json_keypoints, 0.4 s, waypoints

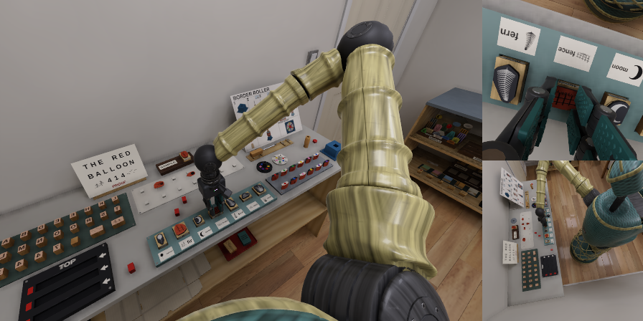R 549 -288 52, 0 0 -100, 12 99 0, 24. Base. Head -40 40. Camera 115 -55 682, 59 -49 -64, -64 -77 0
{"arm": {"points": [548.5, -288.2, 171.9, 546.2, -310.1, 52.0, 551.4, -266.7, 51.9]}, "base": [0.0, 0.0, 0.000], "head": [-0.696, 0.701]}

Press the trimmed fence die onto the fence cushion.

{"arm": {"points": [548.6, -288.0, 168.2, 546.3, -309.6, 48.2, 551.5, -266.7, 48.2]}}
